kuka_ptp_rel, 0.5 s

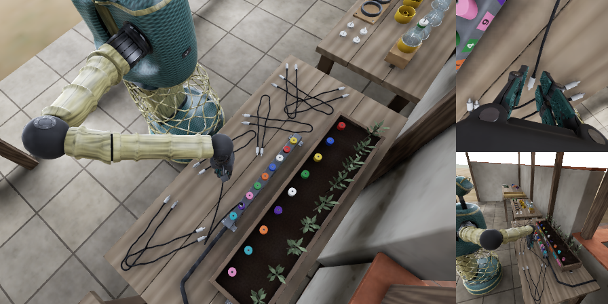R joints 134 55 36 116 -74 -67 -68, 650 -336 55, 0 0 -100, -91 -42 1, 26. Torso joints 522. Camera 931 -605 1100, -28 30 -91, 81 59 -5

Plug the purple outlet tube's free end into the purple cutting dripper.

PTP_REL {A1 -0.40, A2 0.06, A3 -0.49, A4 0.27, A5 -0.62, A6 0.71, A7 0.24}
GRIP(19.2)
